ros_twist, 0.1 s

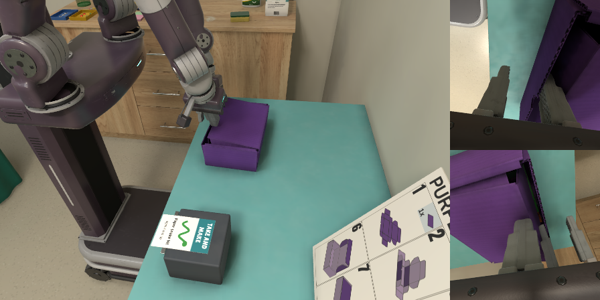R 402 -60 115, 9 40 -91, -99 16 -3, 0. L 365 18 67, 10 -25 -96, 99 -1 10, 39. Base. Camera 572 -717 599, -16 73 -66, 98 18 -4

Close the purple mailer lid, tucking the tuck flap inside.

right_twist: {linear: {x: -0.090, y: 0.043, z: -0.044}, angular: {x: -0.01, y: 0.01, z: -0.27}}
right_gripper: {position: 0.000}
left_twist: {linear: {x: 0.000, y: 0.000, z: 0.000}, angular: {x: 0.00, y: 0.00, z: 0.00}}
left_gripper: {position: 0.039}
cmd_vel: {linear: {x: 0.000, y: 0.000}, angular: {z: 0.00}}
